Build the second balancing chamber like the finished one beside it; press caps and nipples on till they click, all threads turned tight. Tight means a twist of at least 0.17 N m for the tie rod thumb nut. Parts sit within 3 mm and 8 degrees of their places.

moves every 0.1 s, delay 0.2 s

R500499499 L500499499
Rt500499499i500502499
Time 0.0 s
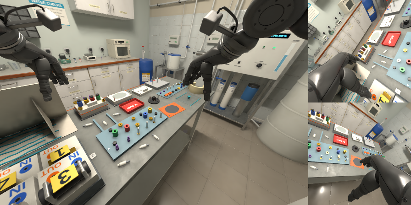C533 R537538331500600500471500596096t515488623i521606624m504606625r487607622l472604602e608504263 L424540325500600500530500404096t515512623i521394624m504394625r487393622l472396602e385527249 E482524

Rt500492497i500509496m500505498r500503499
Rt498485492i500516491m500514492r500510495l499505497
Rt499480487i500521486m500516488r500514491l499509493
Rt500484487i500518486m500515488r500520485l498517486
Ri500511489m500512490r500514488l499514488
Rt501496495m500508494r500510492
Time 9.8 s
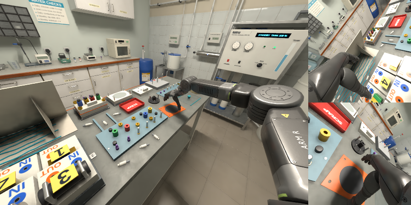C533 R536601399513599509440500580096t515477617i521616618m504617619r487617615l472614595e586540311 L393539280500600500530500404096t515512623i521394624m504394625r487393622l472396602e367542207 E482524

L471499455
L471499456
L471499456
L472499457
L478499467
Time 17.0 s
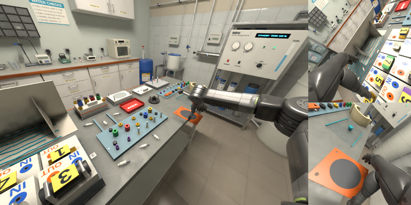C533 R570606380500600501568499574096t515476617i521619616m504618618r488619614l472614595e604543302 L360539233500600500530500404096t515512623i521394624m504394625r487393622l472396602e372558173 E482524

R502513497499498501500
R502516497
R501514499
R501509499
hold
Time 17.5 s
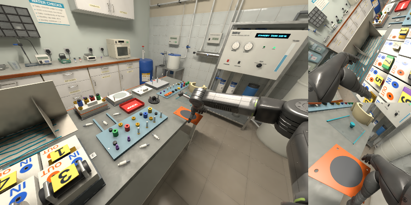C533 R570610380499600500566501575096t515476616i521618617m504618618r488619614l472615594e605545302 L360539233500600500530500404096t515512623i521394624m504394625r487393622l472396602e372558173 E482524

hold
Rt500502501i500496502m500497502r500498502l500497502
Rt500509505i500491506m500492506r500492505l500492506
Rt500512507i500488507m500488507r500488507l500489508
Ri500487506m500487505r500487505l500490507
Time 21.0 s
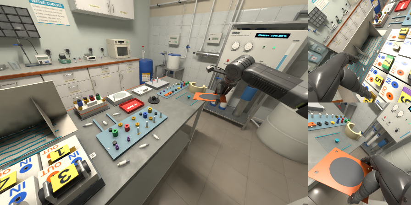C533 R594571378500600500547500588096t514483621i521611622m504608625r488610620l472600605e617540287 L360539233500600500530500404096t515512623i521394624m504394625r487393622l472396602e372558173 E482524

hold
hold
hold
R499499500
hold
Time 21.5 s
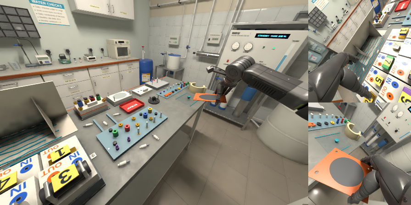C533 R594572379500600500547500588096t514483621i521611622m504609625r487610620l472600605e617541287 L360540233500600500530500404096t515512623i521394624m504394625r487393622l472396602e372558173 E482524

Rt498515503i499486505r501492503l499500500
hold
hold
R500497500r500490503 L500497499e501497498
R500490499e500501501 L500492498e503490493
R500482498e500499502 L501484498501500500500e505481488
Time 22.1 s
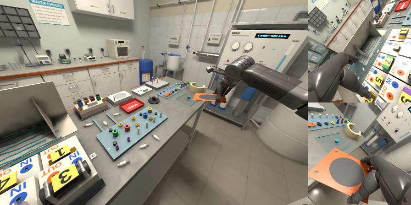C533 R594572379500600500547500588096t515483621i521610622m504608625r488609620l472599605e617541287 L360540233500600500530500404096t515512623i521394624m504394625r487393622l472396602e372558173 E482524

R501477498t498515503i499488504m502493500e499494502 L501478498e506473486
R501472499e497488502 L501472498e504469490
R501473499500500500500e496488502 L500473499e501472496
R500476501e497487502 L500476501e500475497
R499479501e497485501 L500479501e502475493
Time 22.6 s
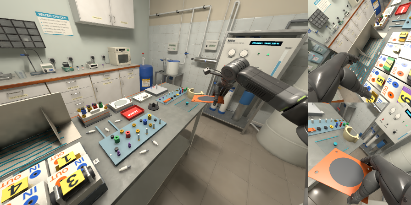C530 R592571384500600501547500588096t516483621i521610622m504608624r487609621l472599605e614548295 L359539237500600501530501405096t515512623i521394624m504394625r487393622l472396602e372558174 E482524

R499478501e497483500 L500478501e503473492
R500478500e497483500 L500478500e503473492
R500478500e496484501 L500477501e502473494
R500478501t496515503i499489504m501493501r501491503l500501499e496485502 L500477501e502474495
R500480501e496487502 L499479502e502475495
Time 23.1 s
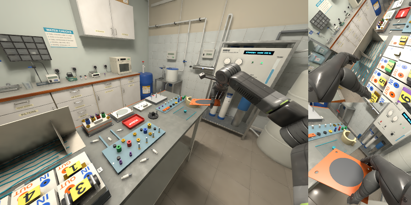C527 R590573391500600501547500588096t516483621i521610623m504608624r487609621l472599605e610554302 L357541244500600501530501405096t515512623i521394624m504394625r487393622l472396602e371557178 E482524

R500481501e496488502 L499481501e502476494
R500483501i499490504r501489503e496489502 L500482501e504474491
R500486501e496490502 L500484501e507472486
R500492501e495498503 L500490501499500500500e507478487
Re496504503 L500496501e504489493
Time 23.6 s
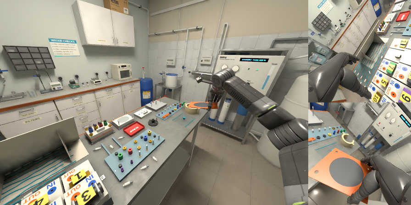C525 R588575395500600500547500588096t515483621i521610623m504608624r487609621l473597606e607559307 L355543249500600501530500405096t515512623i521394624m504394625r487393622l472396602e371557179 E482524

hold
hold
hold
L500499500
hold
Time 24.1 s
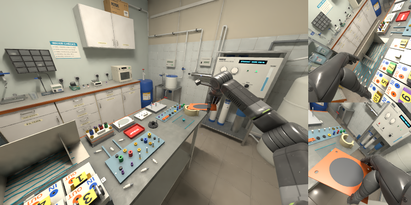C525 R588577397500600500547500588096t515483621i521610623m504608625r487609621l473597606e605562309 L355545250500600500530500405096t515512623i521394624m504394625r487393622l472396602e372554177 E482524

B500498503
R500499500499500500500 B500493510
B499488519
B499482526
B499477533
Rt495515503i500491503 B499472541
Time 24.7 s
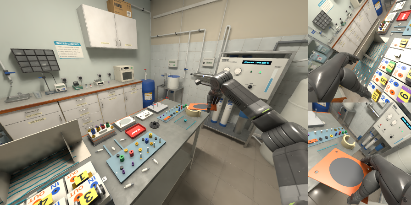C525 R588577396500600500547500588096t515483621i521610623m504608625r487609621l473597606e606562309 L355545250501600500530500405096t515512623i521394624m504394625r487393622l472396602e373554177 E482524

B499469547
B499464553
B499460559
B500457565
B500453570
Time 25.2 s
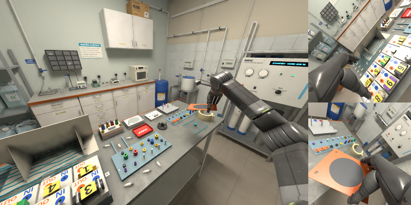C525 R588577397500600500547500588096t515483620i521609623m504608625r487609621l473597606e605562309 L355545250500600500530500405096t515512623i521394624m504394625r487393622l472396602e372554177 E482524

B500451573
B500449576
B500447579
B500445581
B501445582
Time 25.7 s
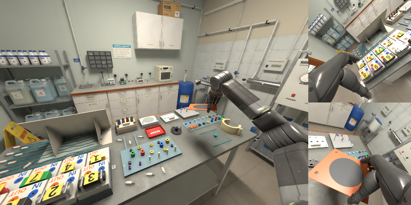C525 R588577397500600500547500588096t514482620i521609623m504608625r488609621l473597606e605562310 L355545250500600500530500405096t515512623i521394624m504394625r487393622l472396602e372554177 E482524

Rt497515503m500492501l498503499 B501445582
B500445583
B500445582
B500446580
Ri499492503l501501500 B500448577
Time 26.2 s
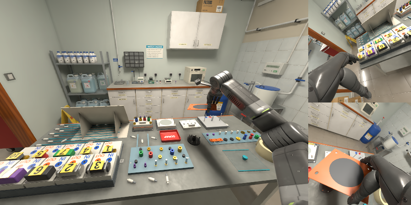C525 R588577397500600500547500588096t515483620i521609623m504608625r487609621l472599605e605562310 L355545250500600500530500405096t515512623i521394624m504394625r487393622l472396602e372554177 E482524

B500451573
B500453569
B500457565
B500461559
B499463554
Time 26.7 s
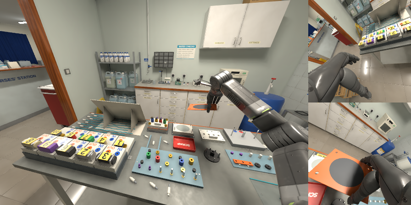C525 R588577397500600500547500588096t515483620i521610623m504608625r487609621l472600604e604562310 L355545250500600500530500405096t515512623i521394624m504394625r487393622l472396602e371554177 E482524

B499468548
B499473541
B499477534
B499482526
B500488518
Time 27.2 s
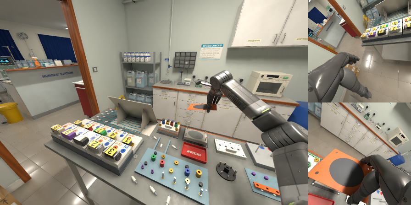C525 R588577396500600500547500588096t515483620i521610623m503608625r487609621l472601604e604562309 L355544250500600500530500405096t515512623i521394624m504394625r487393622l472396602e371554177 E482524

B500493511
hold
hold
hold
hold
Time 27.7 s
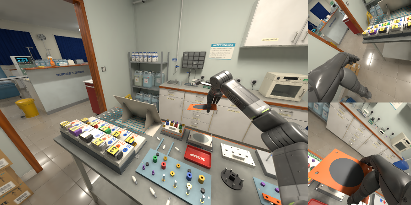C525 R588577396500600500547500588096t515483620i521610623m503608625r487609621l472601604e604562309 L355545250500600500530500405096t515512623i521394624m504394625r487393622l472396602e371554177 E482524

hold
hold
E488506
E461518
E429532
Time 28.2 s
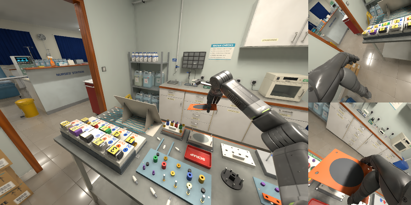C525 R588577396500600500547500588096t515483620i521610623m503608625r487609621l472601604e605562309 L355545250500600500530500405096t515512623i521394624m504394625r487393622l472396602e372554177 E482524

E405542
E400544
E418537
E450523
hold
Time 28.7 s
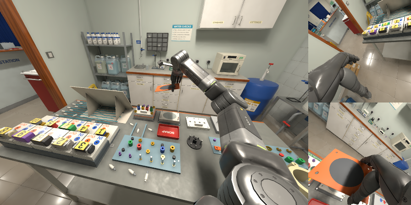C534 R523574418500600500513500599096t515483620i521610623m503608625r487609621l472601604e570559342 L356541199500600500561500421096t515512623i521394624m504394625r487393622l472396602e397550137 E462533

hold
hold
hold
hold
hold
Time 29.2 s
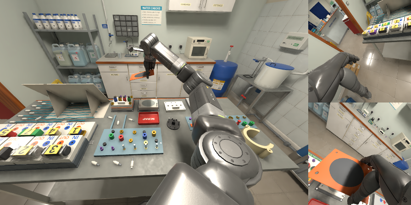C538 R490572420500600500496500600096t515483620i521610623m503608625r487609621l472601604e549557353 L363540175500600500574500433096t515512623i521394624m504394625r487393622l472396602e415549121 E452538

R511496501500501501500
R522496501
R527510502500502502500
R523529502500502502500
R513543501
R504548501
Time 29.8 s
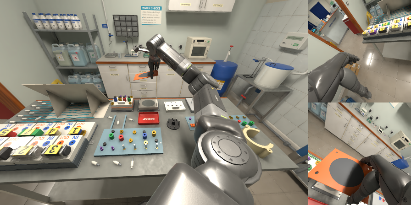C538 R498575420498600500498500600096t515483620i521610623m503608625r487609621l472601604e555558352 L363540175500600500574500433096t515512623i521394624m504394625r487393622l472396602e415549121 E452538

R499552500
R499552500
R499551500t497514502m502492501r500489503
R500550500e504508498
R500548500e503507498
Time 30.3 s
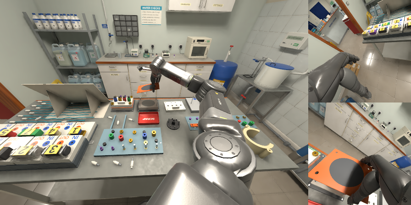C538 R500601420498600500499500600096t515483620i521610623m503608625r487609621l472601604e564565348 L363540175500600500574500433096t515512623i521394624m504394625r487393622l472396602e415549121 E452538

R500546500
R500538500
R499526501
R499513500
Rt495513502m501491501r501489503
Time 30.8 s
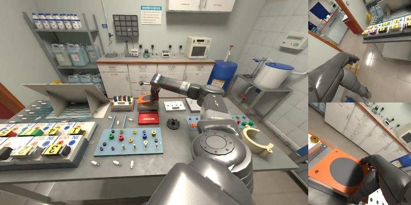C538 R500624420498600500499500600096t516484620i521610622m504609625r487609621l472601604e565569347 L363540175500600500574500433096t515512623i521394624m504394625r487393622l472396602e415549121 E452538

R500500500
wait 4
R499500501t494513502i500490504r502489503
hold
hold
hold
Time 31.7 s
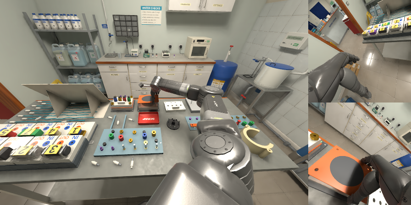C538 R500626420497600500499500600096t516484620i521611622m504609625r487609621l472601604e564570347 L363540175500600500574500433096t515512623i521394624m504394625r487393622l472396602e415549121 E452538

R500501500502499502500
R499501499504498505500
R500501499505497505500
R500500499504497504500
R499501499502498503500
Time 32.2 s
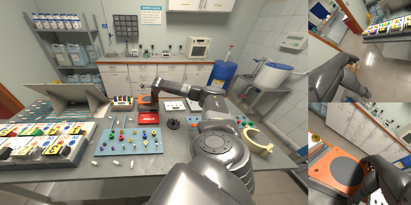C538 R500627420493600504497496600096t515484620i521611622m504609625r487609621l472601604e566570346 L363540175500600500574500433096t515512623i521394624m504394625r487393622l472396602e415549121 E452538

hold
hold
hold
R499500500500501500500
R499502500
R499503500
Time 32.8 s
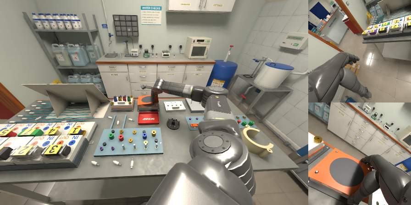C538 R500627420490599506495493600096t515484620i521610622m504609625r488609621l472601604e569570345 L363540175500600500574500433096t515512623i521394624m504394625r487393622l472396602e415549121 E452538

R500503500
R500503500
R500503500
R500503501
R500503501
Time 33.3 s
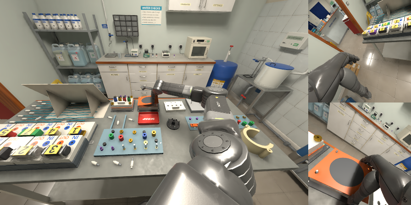C538 R499629420490599506496493600096t515484620i521610622m504609625r488609621l472601604e569570345 L363540175500600500574500433096t515512623i521394624m504394625r487393622l472396602e415549121 E452538

R500504500
R499505500t496512502r500488503
hold
hold
hold
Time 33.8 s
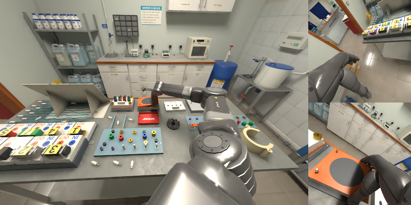C538 R500631420490599506496493600096t515484620i521610622m504609625r487609621l472601604e568571345 L363540175500600500574500433096t515512623i521394624m504394625r487393622l472396602e415549121 E452538

hold
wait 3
R499504500
R499509500
R499511500
R499511501
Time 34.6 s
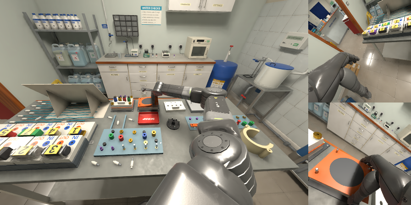C538 R499632420490599506496493600096t515484620i521610622m504609625r487609621l472601604e568571345 L363540175500600500574500433096t515512623i521394624m504394625r487393622l472396602e415549121 E452538

R499509501
R499507500
R499505500
R499504500t498509502i500492503m500493501r501491502
Rt499503501i500497501m500498501r501497501
